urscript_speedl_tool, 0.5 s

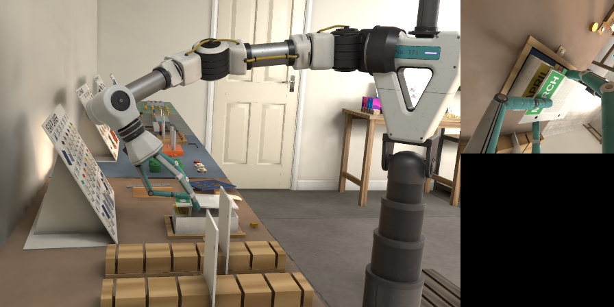R -96 361 1147, 56 82 11, 81 -57 16, 88, tips 0 23 184, 57 30 201, -56 29 202. Base. Camera 1222, 1 19 98, 100 -6 0

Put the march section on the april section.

speedl(in_tool([0.002, -0.005, 0.003, 0.00, 0.00, 0.00]), a=5)
rq_move(148)
set_thumb([0.000, 0.000, 0.000])
set_index([0.000, 0.000, 0.000])
set_middle([0.000, 0.000, 0.000])
set_base([0.000, 0.000, 0.000])
